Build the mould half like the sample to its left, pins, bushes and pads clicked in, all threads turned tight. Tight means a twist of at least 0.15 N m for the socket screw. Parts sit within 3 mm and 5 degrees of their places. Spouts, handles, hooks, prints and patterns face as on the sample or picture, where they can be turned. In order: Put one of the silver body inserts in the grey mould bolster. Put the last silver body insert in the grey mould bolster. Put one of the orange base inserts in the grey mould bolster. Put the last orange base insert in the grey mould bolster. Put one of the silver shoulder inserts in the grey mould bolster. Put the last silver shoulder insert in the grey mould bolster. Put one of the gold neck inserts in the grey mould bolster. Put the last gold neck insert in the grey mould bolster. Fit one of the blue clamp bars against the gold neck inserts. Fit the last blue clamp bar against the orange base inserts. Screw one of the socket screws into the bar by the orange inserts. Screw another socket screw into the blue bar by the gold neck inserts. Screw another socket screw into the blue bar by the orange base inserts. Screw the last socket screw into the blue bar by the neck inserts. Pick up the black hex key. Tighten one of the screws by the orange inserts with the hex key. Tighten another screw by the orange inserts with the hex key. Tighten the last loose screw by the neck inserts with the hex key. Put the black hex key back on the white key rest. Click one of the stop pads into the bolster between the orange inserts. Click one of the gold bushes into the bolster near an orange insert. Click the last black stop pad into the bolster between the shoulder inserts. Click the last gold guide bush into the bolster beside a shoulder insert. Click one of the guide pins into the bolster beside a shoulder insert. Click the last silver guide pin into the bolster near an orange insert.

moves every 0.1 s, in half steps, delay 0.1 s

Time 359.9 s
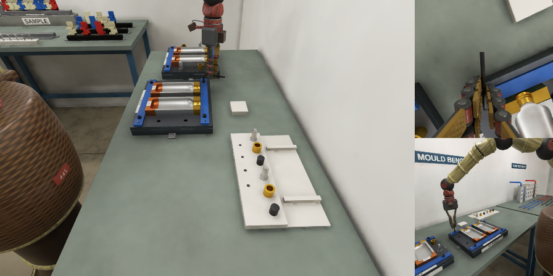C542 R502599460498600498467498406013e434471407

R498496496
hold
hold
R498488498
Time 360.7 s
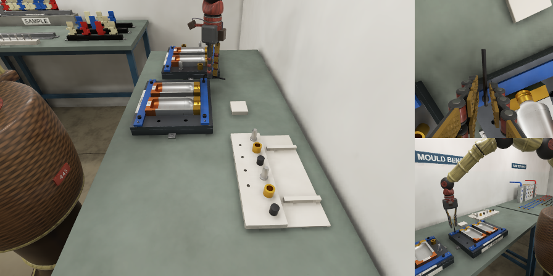C542 R502596460499600499467499406017e433468405

R502488490522500496500
R502498486534498494500
R504500486540498490500
R504502482544500490500
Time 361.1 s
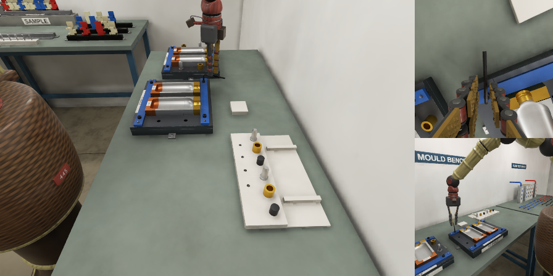C542 R503594458502598518468517407017e432460396

R504502482546500490500
R506502482546500490500
R508500484546500490500
R506502484546500490500
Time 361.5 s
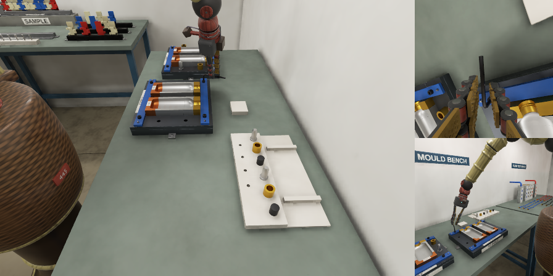C542 R504595455509588546470547417017e432460385

R506500484546500488500
R506500482546500488500
R508498482546500488500e522556462
R506500484542500490500
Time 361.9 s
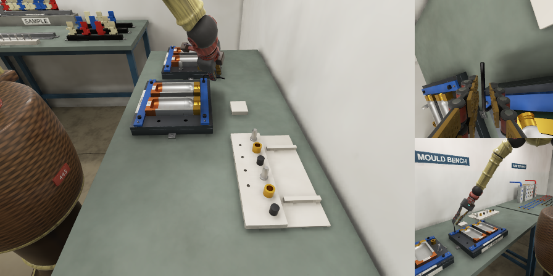C542 R506596451515569571475572435017e433468376

R506498488534500490500
R502496492524500492500
R500496494516500496500
hold
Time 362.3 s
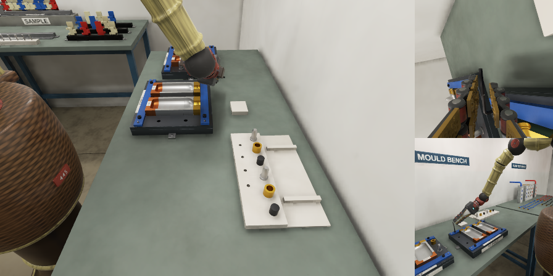C542 R507597449519552583479585452017e436475372

hold
hold
hold
hold
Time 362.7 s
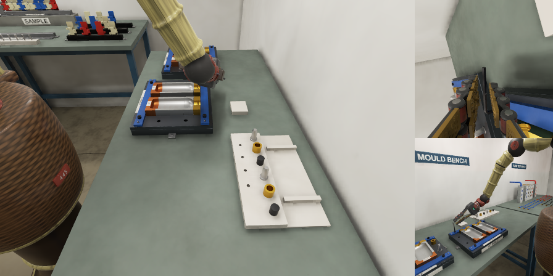C542 R507597449519550585479586454017e436476372

hold
hold
R500496498
R504496496
